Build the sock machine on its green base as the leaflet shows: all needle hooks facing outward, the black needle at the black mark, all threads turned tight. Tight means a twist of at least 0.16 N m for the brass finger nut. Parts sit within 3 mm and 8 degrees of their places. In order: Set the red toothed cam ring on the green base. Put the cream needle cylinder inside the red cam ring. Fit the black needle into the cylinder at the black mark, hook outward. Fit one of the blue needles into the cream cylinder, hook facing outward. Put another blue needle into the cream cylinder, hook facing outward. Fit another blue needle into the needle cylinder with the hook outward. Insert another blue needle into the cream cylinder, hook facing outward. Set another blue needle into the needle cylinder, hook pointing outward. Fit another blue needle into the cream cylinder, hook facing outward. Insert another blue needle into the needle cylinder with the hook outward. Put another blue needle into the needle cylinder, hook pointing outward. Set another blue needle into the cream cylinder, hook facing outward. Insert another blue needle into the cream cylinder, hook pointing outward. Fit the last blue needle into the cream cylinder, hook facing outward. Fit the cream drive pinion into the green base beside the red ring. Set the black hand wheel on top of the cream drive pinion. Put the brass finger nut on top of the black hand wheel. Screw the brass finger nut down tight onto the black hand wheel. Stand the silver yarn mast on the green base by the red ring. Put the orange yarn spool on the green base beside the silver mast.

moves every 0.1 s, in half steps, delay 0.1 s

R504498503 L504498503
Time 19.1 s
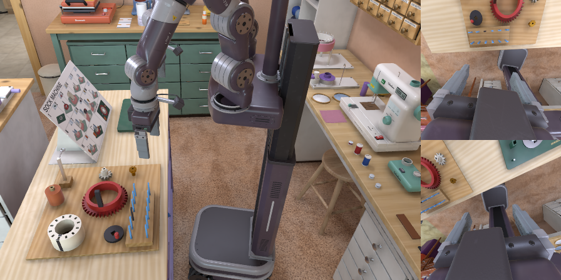C540 R452654521501600500512500599094e494547544 L458654427500600501513499599094e494542453

B500500504
B498500514
L501498502 B496500528
R503498501 B495500541
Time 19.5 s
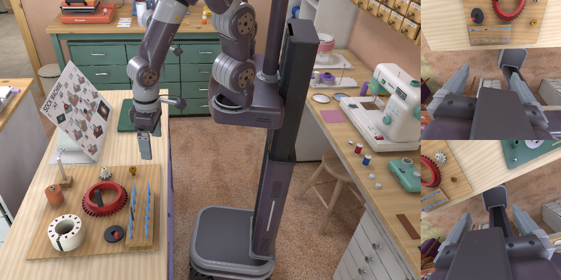C540 R453655519501600500509500600094e494547544 L461654426500600501510499600094e496542452

R504498500 B494500553
B492500563
B491500570
B491500575
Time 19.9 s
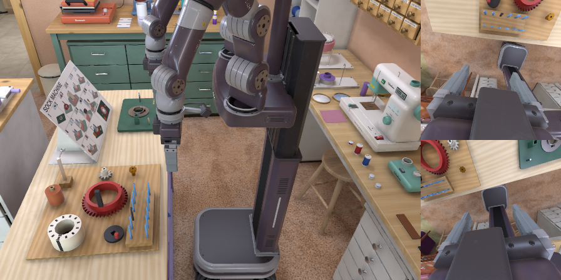C540 R456655505501600500493500600094e493547536 L479654414500600501494499600094e508542446

B491500577
B491500576
B491500571
B492500564
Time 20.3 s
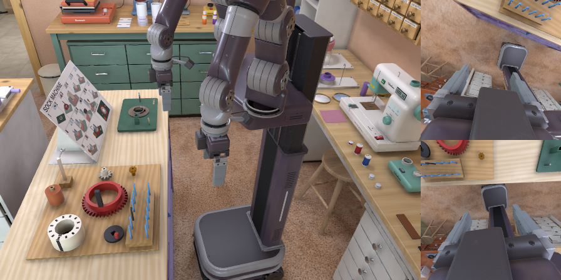C540 R464654486501600500471500596094e493547525 L507654402499600501472499596094e528542441

B493500554
B494500543
B496500530
B498500516
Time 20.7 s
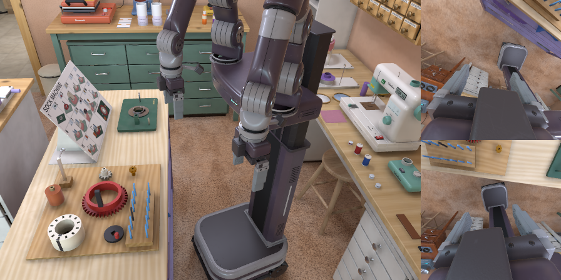C540 R472654475500600501457500590094e495547517 L527654399499600501458499591094e543542440

hold
hold
hold
hold
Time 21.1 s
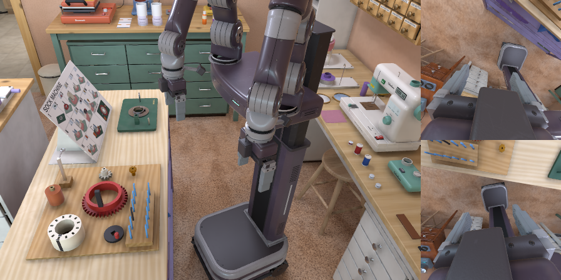C540 R473654474500600500456500590094e495547516 L529654399499600501456499590094e546542440

hold
B500500501
B502501508
B506503521
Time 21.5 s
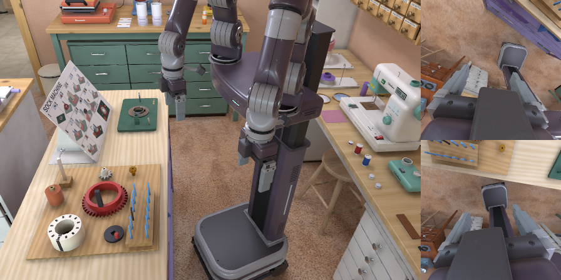C540 R473654474500600500455500590094e495547516 L529654399499600501456499590094e546543440

B510506535
B513508548
B516510559
B518511567
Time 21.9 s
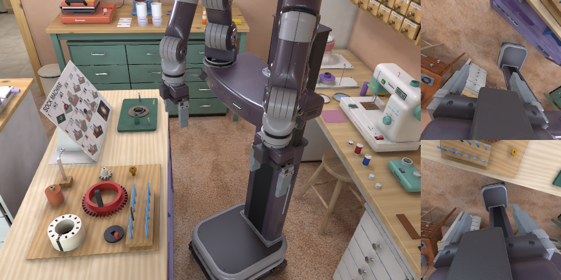C540 R476654462500600500446500584094e493547507 L540654393499600501446499584094e551542436

B520512573
B520512576
B520513577
B520512574
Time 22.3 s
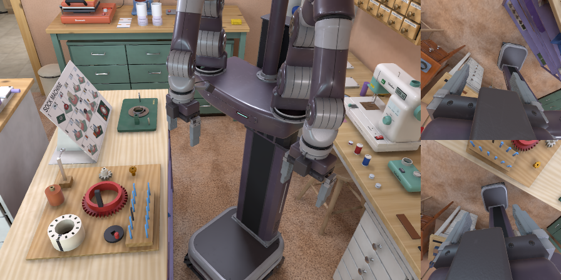C540 R484655438500600501429500570094e491547488 L561654385499600501429499571094e562542430

B519511568
B516510559
B513508548
B509506535
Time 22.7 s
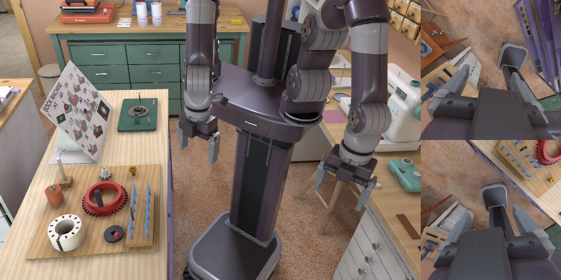C540 R495655420500600501417500556094e493547469 L582654382499600501417499556094e575542427

B506504522
hold
hold
hold
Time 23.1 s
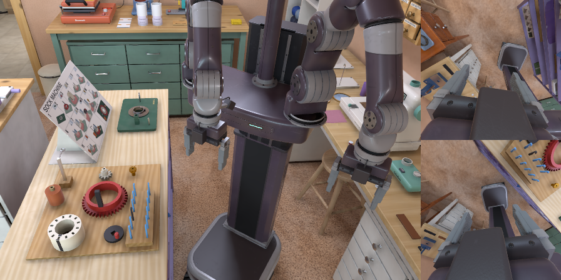C540 R500654415500600501414500551094e495547463 L588654382499600500414499551094e579542426

hold
hold
R487506506500494500460
R471516514500488500460
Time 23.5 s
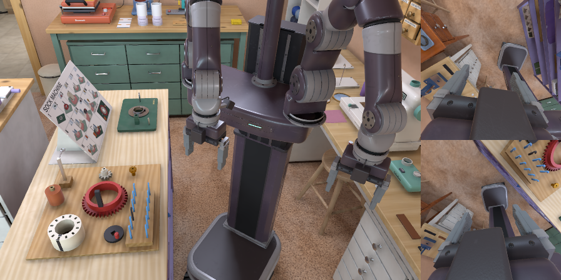C540 R499655415500600501414500551091e495547462 L588654382499600500414499551094e579543426

R444532528500478500460
R423544538500468500500
R408554544498462501500
R401560547498458501500
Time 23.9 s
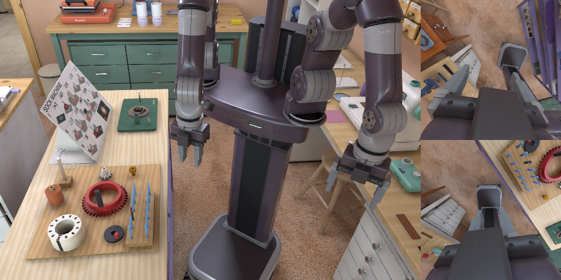C540 R487662421501600501406500534036e490549461 L587654382499600500414499551094e579542426

R397562549499456503500
R397562549499456503500
R397562549501456502500
R397562549501456502500
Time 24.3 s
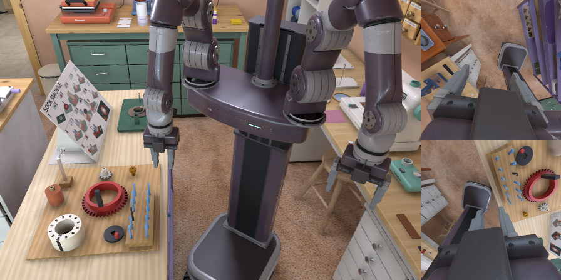C540 R465676431501600500400501503036e477555458 L588654382499600500414499551094e579543426

R396562547499456503500
R399564548499458503500
R401566547499458503500
R401570549500458504500
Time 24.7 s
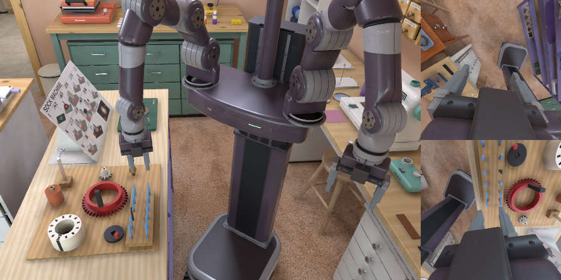C540 R444690440502600500404502472036e458565457 L587654382499600500414499551094e579542426

R405574547500460504500
R411574542499462503500
R429572533499470503500
R452566524500480504500
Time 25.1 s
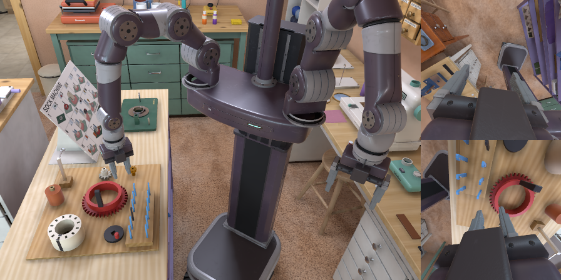C540 R425705448502600500416501446036e441580460 L587654382499600500414499551094e579542426

R478550513500490504500
R494532505
R499516503
R500504500
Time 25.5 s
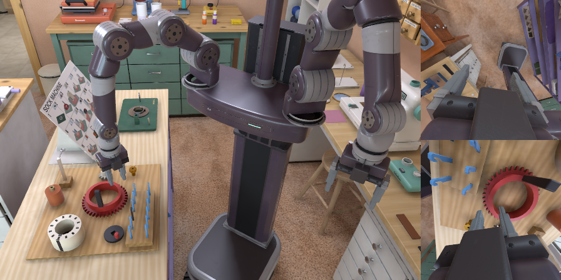C540 R421715451500600500420500440036e434590461 L587654382499600500414499551094e579542426

hold
hold
hold
hold
hold
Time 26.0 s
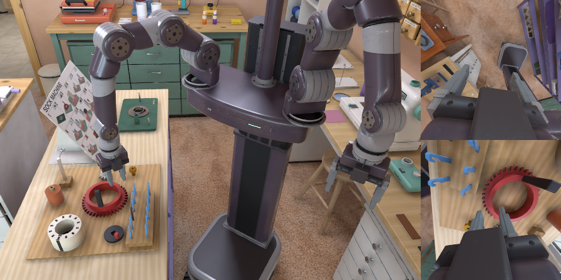C540 R421715451500600500420500440036e434591461 L587654382499600500414499551094e579542426

R502496504
hold
R501498502
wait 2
R504512498
R504528496
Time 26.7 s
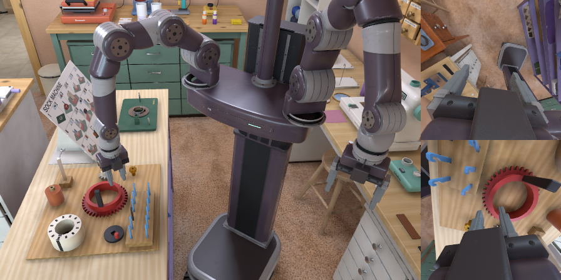C540 R421715451500600500420500440036e434591461 L587654382499600500414499551094e579542426

R504542498
R503546501
R504538503
R501524502
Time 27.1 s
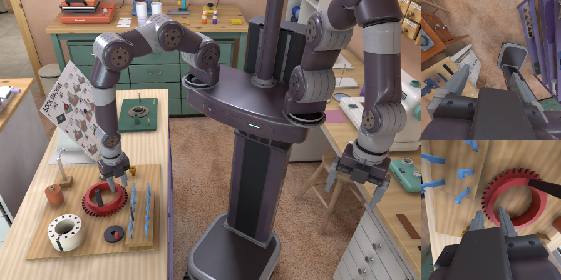C540 R421723450500600500420500440036e433599459 L587654382499600500414499552094e579542426

hold
R501500502500500500464
hold
hold
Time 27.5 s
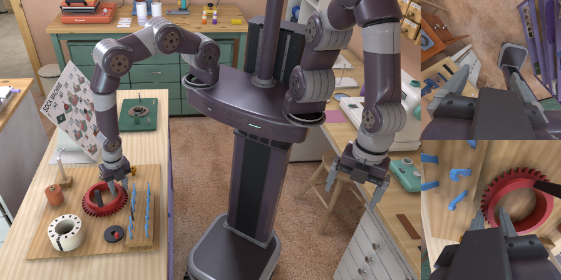C540 R421727450500600500420500440036e433602459 L587654383499600500414499551094e579542426

hold
hold
hold
hold
hold
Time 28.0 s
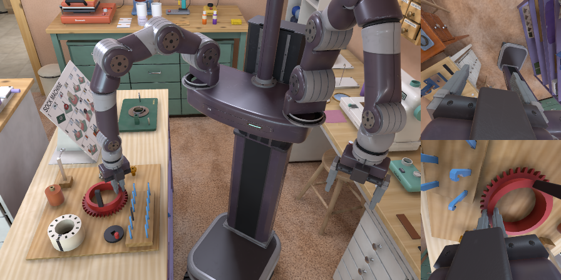C540 R421727450500600500420500440012e433602459 L587654382499600500414499551094e579542426

hold
R503488501
R502472504
R499442521498506501500
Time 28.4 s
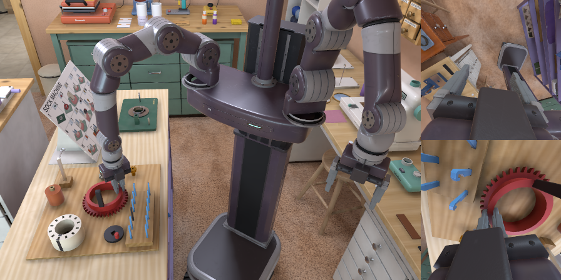C540 R421726450500600501420501440012e433601459 L587654382499600500414499551094e579542426

R500420545498516501500
R500424580500530500500
R499442610500540500500
R499460628500546500500
